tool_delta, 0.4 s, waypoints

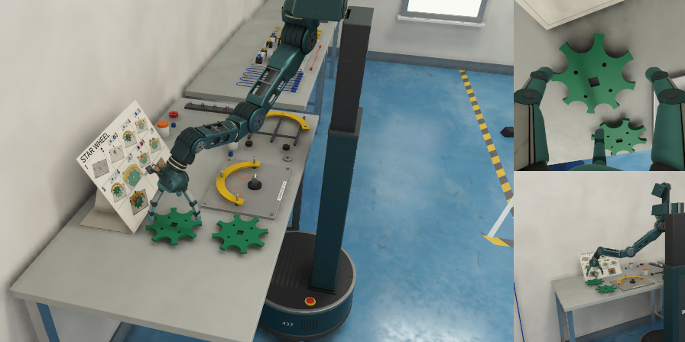R -236 971 1220, 0 100 1, 86 -1 52, 148, tips 0 -84 153, 72 42 152, -72 42 153. Base. Camera 1053, 1 56 83, 100 -2 0

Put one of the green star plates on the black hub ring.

R499500560501500500500t500500500i500500500m500501500
